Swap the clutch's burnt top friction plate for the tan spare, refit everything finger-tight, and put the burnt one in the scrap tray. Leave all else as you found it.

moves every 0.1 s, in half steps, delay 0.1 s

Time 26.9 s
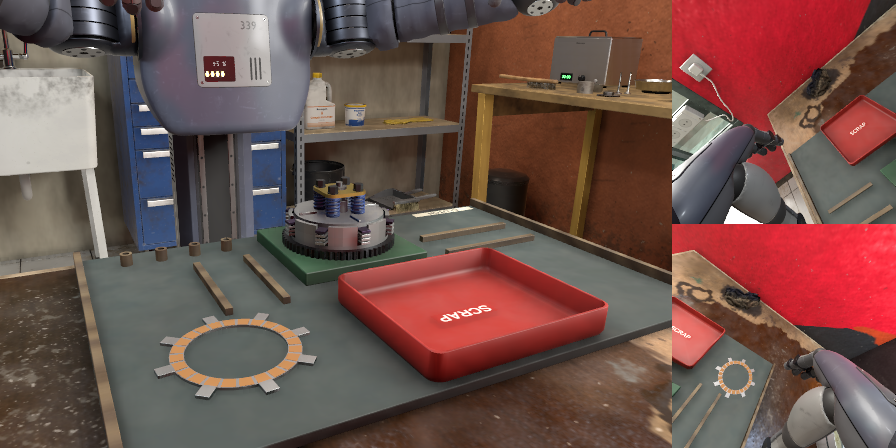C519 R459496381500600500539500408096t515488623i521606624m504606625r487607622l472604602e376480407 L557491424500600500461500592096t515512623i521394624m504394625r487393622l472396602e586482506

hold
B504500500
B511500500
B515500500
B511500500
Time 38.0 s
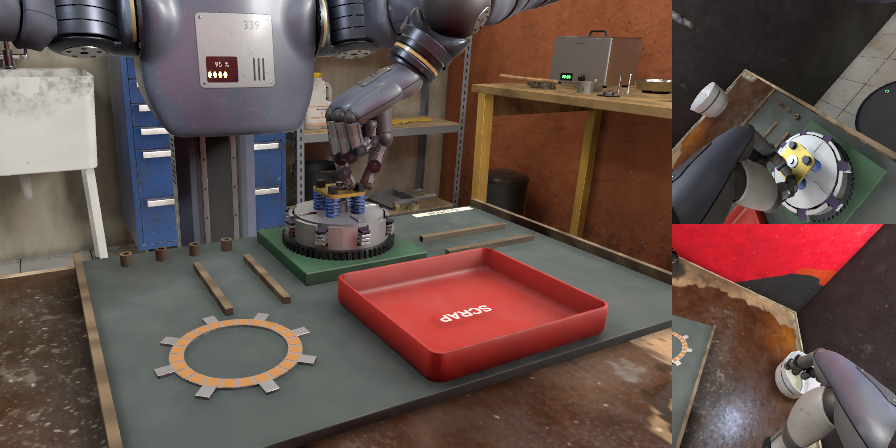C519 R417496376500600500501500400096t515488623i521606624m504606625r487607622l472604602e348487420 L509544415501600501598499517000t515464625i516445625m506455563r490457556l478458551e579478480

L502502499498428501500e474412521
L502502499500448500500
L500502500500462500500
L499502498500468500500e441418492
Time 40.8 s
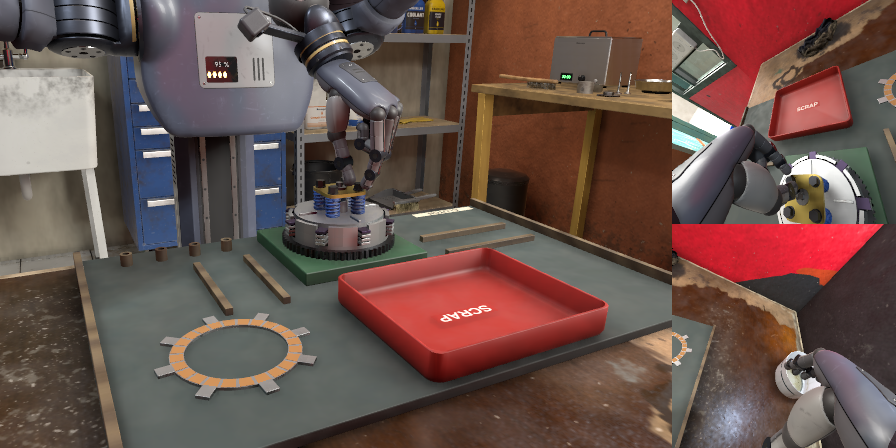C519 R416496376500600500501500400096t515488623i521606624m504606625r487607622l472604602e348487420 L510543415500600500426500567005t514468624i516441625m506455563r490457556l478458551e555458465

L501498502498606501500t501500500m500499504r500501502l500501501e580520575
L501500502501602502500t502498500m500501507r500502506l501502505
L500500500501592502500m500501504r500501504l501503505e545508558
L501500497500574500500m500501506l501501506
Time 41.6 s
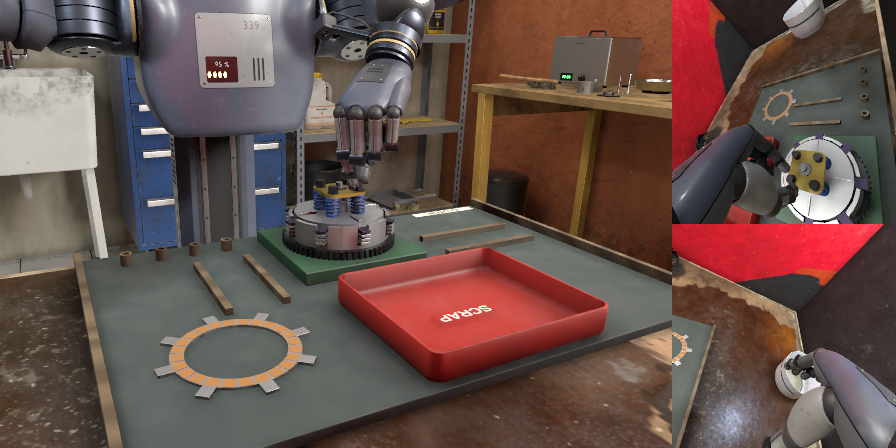C519 R416496376500600500501500400096t515488623i521606624m504606625r487607622l472604602e348487420 L509543415501600501547499588006t514469624i515438625m507457573r490461563l479460558e575461486

L502500499500558500500r500499501e535588497
L503500501500560500500r500499501e527592492
L500500500500568500500
L500500500500578500500
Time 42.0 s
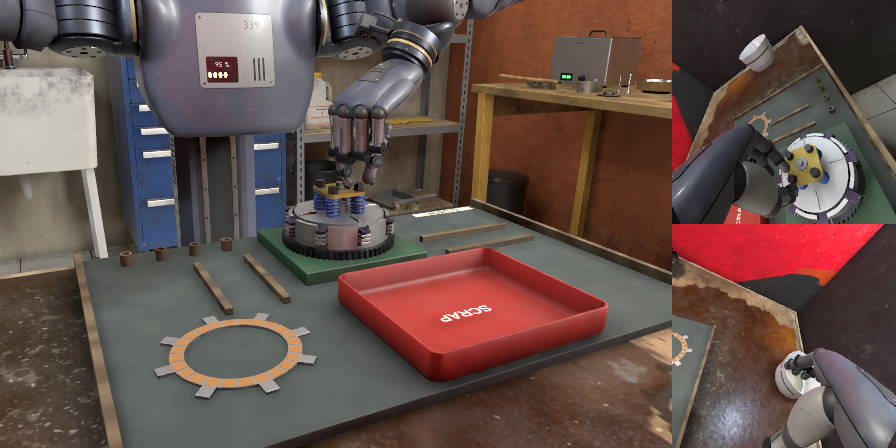C519 R417496376500600500501500400096t515488623i521606624m504606625r487607622l472604602e348487420 L509542415500600500580500560006t514469624i515438625m507457574r490460565l478461559e582478486

L498500501500586500500
L498502501500598500500e468534439
L500502500500606500500
L500500500500608500500
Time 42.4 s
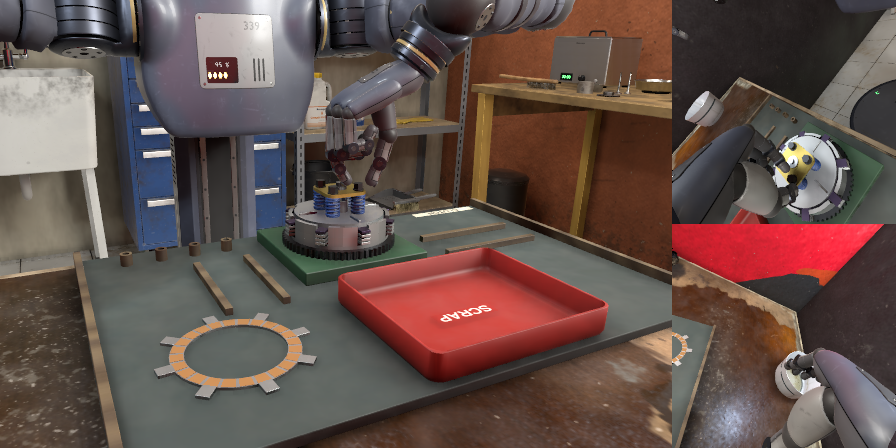C519 R417496376500600500501500400096t515488623i521606624m504606625r487607622l472604602e348487420 L509543415500600500600500499006t514469624i515438625m507457575r490460566l478461559e578489476

L501500502499610498500e436506426
L500502500499610498500
L500504500499610498500e430496439
L500506500499610498500e428476446
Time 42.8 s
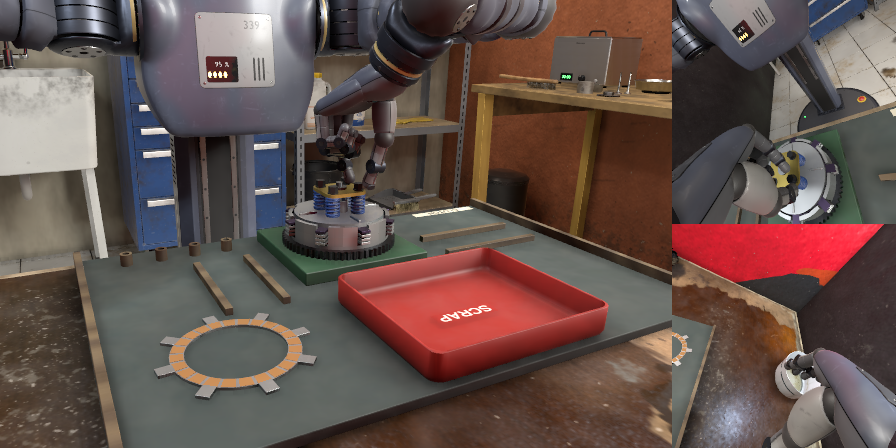C519 R417496376500600500501500400096t515488623i521606624m504606625r487607622l472604602e348487420 L509543415499600500567500426006t514469624i515438625m507457575r490460566l478461559e565492460

L502504499499610496500t500495500i500503501e431448458
L504502499499610496500e442454471
L503502501499596496500t500495500i500504500e456466480
L503502501499554498500i501507500
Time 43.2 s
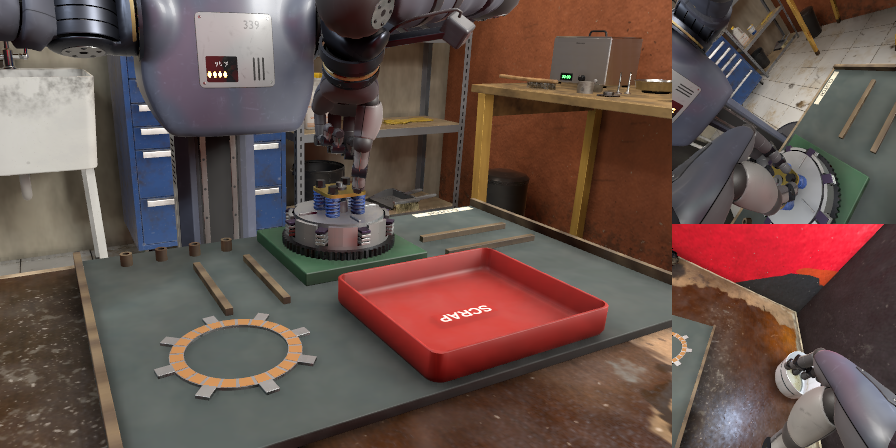C519 R416496376500600500501500400096t515488623i521606624m504606625r487607622l472604602e348487420 L509543415499600500490500401002t515466625i515440626m507457575r490460566l478461559e551485451

Lt500500499i501507500
L502502499t501495498i501504498
Lt502489497i502508496m500500498r500500498l501500499
L499502498500486500500t502483495i502513494m500500497r500500497l501500497
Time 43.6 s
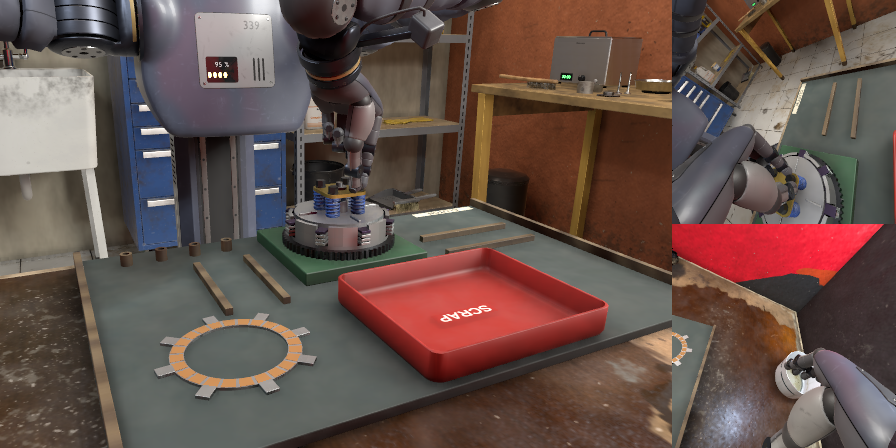C519 R417496376500600500501500400096t515488623i521606624m504606625r487607622l472604602e348487420 L510544416500600500466500406001t514466624i516443627m507457575r490460566l478461559e548483450

L499502498500444500500e516504509
L500502500500408500500i502514495m500500497r500500497
L500502500498394501500t503486495m500500497r500500497l501500498e549508528
L500502500498390501500m500500497l501499498
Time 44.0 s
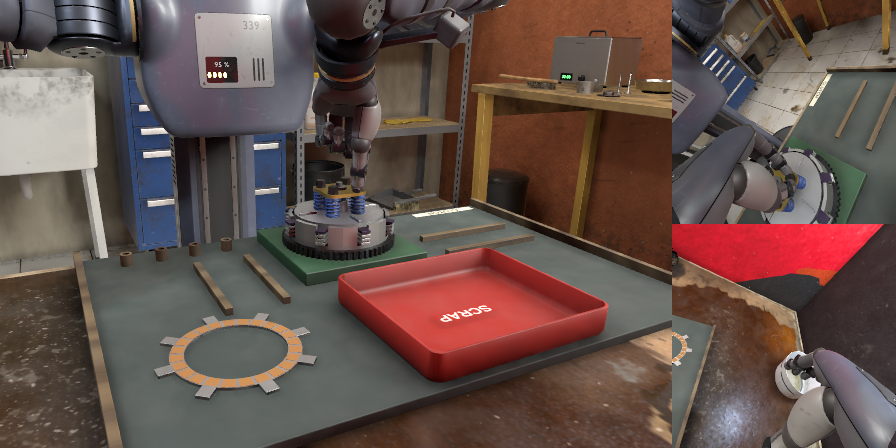C519 R417496376500600500501500400096t515488623i521606624m504606625r487607622l472604602e348487420 L510544415500600500504500400000t514463624i516444625m507457572r490460563l479461557e552484452

L500502500500388500500m500500497r500500497l500499498e567496552
L500502500501388502500m500500497r500499497l500500498
L500502500498390501500e569490568
L500502500498390501500t504485495m500500497r500499498l500499498
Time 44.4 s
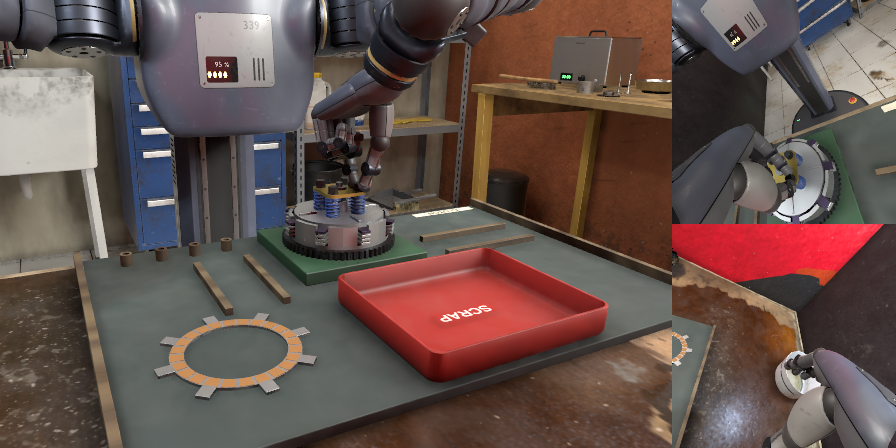C519 R416496376500600500501500400096t515488623i521606624m504606625r487607622l472604602e348487420 L509544416501600500576499436000t514463624i516444625m507456568r490460559l479460554e565484462

L501502497498388501500e555472577
L501502497499390503500m500500497r500499498l500499498
L502502499498398501500e525444565
L502502499498406501500
